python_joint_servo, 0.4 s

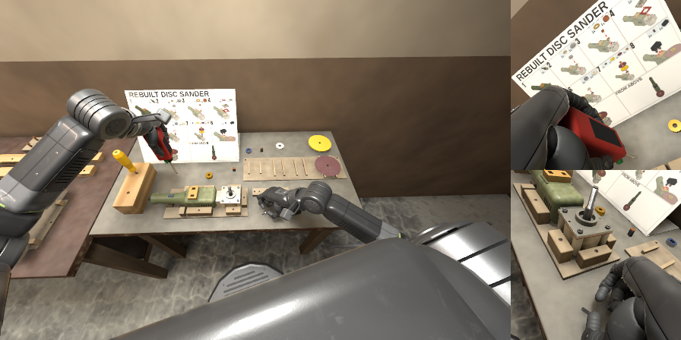R joints -9 40 -23 124 39 -52 18, 307 -138 18, -9 31 -94, 92 40 4, 6, tips 18 32 106, 18 62 107, 6 43 74, -10 40 66, -22 39 60. L joints 62 36 -54 106 45 -86 44, 521 135 232, 0 0 -100, -98 19 0, 36, tips 14 -21 124, 21 -71 126, 4 -71 125, -12 -70 121, -28 -67 109. Torso joints 357. Base. Head -17 53. Camera 65 -22 640, 56 -18 -81, -30 -95 0
right.servo_j([-0.160, 0.706, -0.396, 2.162, 0.686, -0.912, 0.306])
right.gripper.move(0.006)
right.move_thumb(0.018, 0.032, 0.106)
right.move_index(0.018, 0.062, 0.107)
right.move_middle(0.006, 0.043, 0.074)
right.move_ring(-0.010, 0.040, 0.066)
right.move_little(-0.022, 0.039, 0.060)
left.servo_j([1.084, 0.628, -0.950, 1.848, 0.787, -1.502, 0.760])
left.gripper.move(0.036)
left.move_thumb(0.014, -0.021, 0.124)
left.move_index(0.021, -0.071, 0.126)
left.move_middle(0.004, -0.071, 0.125)
left.move_ring(-0.012, -0.070, 0.121)
left.move_little(-0.028, -0.067, 0.109)
torso.move(0.357)
base.move(0.000, 0.000, 0.000)
head.move(-0.304, 0.933)

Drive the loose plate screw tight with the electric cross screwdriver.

right.servo_j([-0.280, 0.590, -0.324, 2.177, 0.496, -0.879, 0.467])
right.move_thumb(0.017, 0.033, 0.106)
right.move_index(0.017, 0.062, 0.107)
right.move_middle(0.007, 0.043, 0.074)
right.move_ring(-0.010, 0.041, 0.066)
right.move_little(-0.021, 0.039, 0.060)
left.servo_j([1.086, 0.628, -0.950, 1.848, 0.788, -1.504, 0.760])
left.gripper.move(0.021)
left.move_thumb(0.016, -0.058, 0.111)
left.move_index(0.021, -0.052, 0.120)
left.move_middle(0.004, -0.061, 0.122)
left.move_ring(-0.011, -0.063, 0.119)
